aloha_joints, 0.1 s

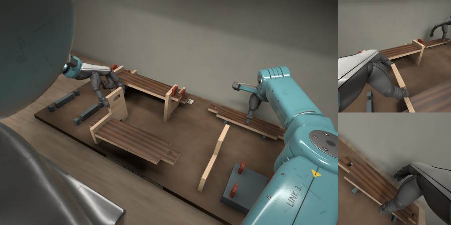R joints 93 23 -90 48 70 -53 31, 725 -229 80, 0 0 -100, 100 0 0, 87, tips 16 -4 124, 21 97 125, 4 99 125. L joints 113 69 -117 123 64 -29 82, 487 185 122, 0 -61 -80, -100 0 0, 46, tips 16 -4 125, 16 -84 125, 7 -45 62. Torso joints 296. Camera 67 -211 547, 69 32 -65, 48 -87 8
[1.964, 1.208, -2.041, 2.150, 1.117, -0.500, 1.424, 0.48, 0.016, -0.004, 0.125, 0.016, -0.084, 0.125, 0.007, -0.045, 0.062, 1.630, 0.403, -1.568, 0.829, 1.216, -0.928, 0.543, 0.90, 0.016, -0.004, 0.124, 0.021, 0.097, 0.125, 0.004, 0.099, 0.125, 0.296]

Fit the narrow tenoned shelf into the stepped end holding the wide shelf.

[1.953, 1.204, -2.046, 2.145, 1.105, -0.498, 1.427, 0.32, 0.014, -0.034, 0.122, 0.018, -0.056, 0.120, 0.007, -0.045, 0.062, 1.598, 0.387, -1.566, 0.802, 1.203, -0.898, 0.541, 0.80, 0.016, 0.001, 0.125, 0.021, 0.094, 0.126, 0.004, 0.097, 0.125, 0.296]
